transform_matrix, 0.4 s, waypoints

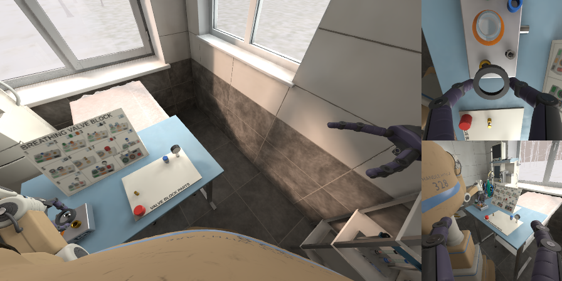R 301 -305 470, -1 98 -19, 99 -2 -12, 126, tips 0 -74 146, 0 74 147. L 156 567 129, 3 3 -100, 77 64 4, 52, tips 0 34 146, 0 -34 146. Base. Camera 88 4 728, 62 4 -78, 7 -100 0
right matrix: 0.122 0.993 -0.006 0.301 0.189 -0.017 0.982 -0.305 0.974 -0.121 -0.190 0.470; gripper: 0.126; thumb: 0.000 -0.074 0.146; index: 0.000 0.074 0.147
left matrix: -0.639 0.769 0.027 0.156 0.769 0.639 0.026 0.567 0.003 0.037 -0.999 0.129; gripper: 0.052; thumb: 0.000 0.034 0.146; index: 0.000 -0.034 0.146
base: 0.000 0.000 0.000

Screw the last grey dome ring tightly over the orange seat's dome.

right matrix: 0.121 0.993 -0.006 0.301 0.190 -0.017 0.982 -0.303 0.974 -0.120 -0.191 0.470
left matrix: -0.784 0.621 -0.004 0.101 0.621 0.784 -0.002 0.633 0.002 -0.004 -1.000 0.126; gripper: 0.038; thumb: 0.000 0.020 0.142; index: 0.000 -0.013 0.141
base: 0.001 -0.001 -0.001
